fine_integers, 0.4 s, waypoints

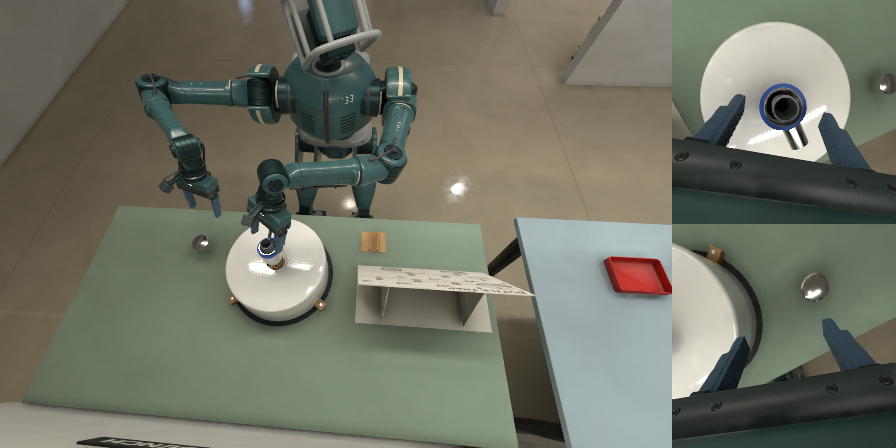R 422 -357 959, 28 -8 -96, -31 -95 -1, 82. L 536 -133 1006, 30 -23 -93, -59 -81 1, 83. Base. Camera 881 102 1736, -48 -6 -87, -7 100 -3
42191,-35666,95915,30318,-4928,4611,8217,53601,-13300,100552,28216,-9139,5544,8321,0,0,0

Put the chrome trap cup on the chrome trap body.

45315,-44116,85610,30465,-7618,325,8217,49727,1014,104757,29666,-5148,5937,8322,13,-22,5
